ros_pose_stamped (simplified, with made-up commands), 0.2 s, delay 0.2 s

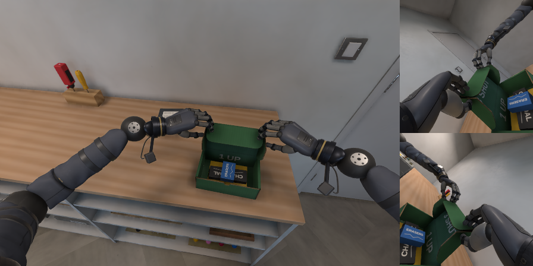R 547 -120 194, 45 55 -70, 23 69 69, 24, tips 13 31 123, 21 68 125, 4 73 125, -13 74 123, -28 68 109. L 552 78 194, 42 -57 -71, -21 70 -68, 24, tips 14 -34 122, 21 -72 124, 4 -73 125, -13 -75 122, -27 -72 109. Base. Camera 126 15 618, 70 13 -70, 18 -98 0
right_pose: {position: {x: 0.5472, y: -0.1201, z: 0.1939}, orientation: {x: 0.194, y: 0.901, z: 0.346, w: 0.176}}
right_gripper: {position: 0.0241}
right_thumb: {thumb_x: 0.0130, thumb_y: 0.0312, thumb_z: 0.1227}
right_index: {index_x: 0.0206, index_y: 0.0676, index_z: 0.1248}
right_middle: {middle_x: 0.0037, middle_y: 0.0730, middle_z: 0.1254}
right_ring: {ring_x: -0.0128, ring_y: 0.0741, ring_z: 0.1226}
right_little: {little_x: -0.0278, little_y: 0.0683, little_z: 0.1091}
left_pose: {position: {x: 0.5518, y: 0.0784, z: 0.1936}, orientation: {x: -0.176, y: 0.907, z: -0.344, w: 0.166}}
left_gripper: {position: 0.0236}
left_thumb: {thumb_x: 0.0139, thumb_y: -0.0338, thumb_z: 0.1221}
left_index: {index_x: 0.0208, index_y: -0.0721, index_z: 0.1244}
left_middle: {middle_x: 0.0041, middle_y: -0.0726, middle_z: 0.1246}
left_ring: {ring_x: -0.0129, ring_y: -0.0749, ring_z: 0.1224}
left_little: {little_x: -0.0274, little_y: -0.0722, little_z: 0.1093}
base: {forward: 0.0000, left: 0.0000, turn_left: 0.000}

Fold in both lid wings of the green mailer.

right_pose: {position: {x: 0.5466, y: -0.1180, z: 0.1824}, orientation: {x: 0.250, y: 0.866, z: 0.391, w: 0.187}}
right_gripper: {position: 0.0280}
right_thumb: {thumb_x: 0.0150, thumb_y: 0.0262, thumb_z: 0.1240}
right_index: {index_x: 0.0206, index_y: 0.0696, index_z: 0.1250}
right_middle: {middle_x: 0.0037, middle_y: 0.0696, middle_z: 0.1247}
right_ring: {ring_x: -0.0129, ring_y: 0.0750, ring_z: 0.1216}
right_little: {little_x: -0.0277, little_y: 0.0679, little_z: 0.1091}
left_pose: {position: {x: 0.5514, y: 0.0756, z: 0.1818}, orientation: {x: -0.231, y: 0.873, z: -0.391, w: 0.179}}
left_gripper: {position: 0.0264}
left_thumb: {thumb_x: 0.0156, thumb_y: -0.0290, thumb_z: 0.1236}
left_index: {index_x: 0.0208, index_y: -0.0731, index_z: 0.1256}
left_middle: {middle_x: 0.0039, middle_y: -0.0683, middle_z: 0.1246}
left_ring: {ring_x: -0.0125, ring_y: -0.0763, ring_z: 0.1211}
left_little: {little_x: -0.0274, little_y: -0.0694, little_z: 0.1093}
base: {forward: -0.0001, left: 0.0000, turn_left: 0.000}
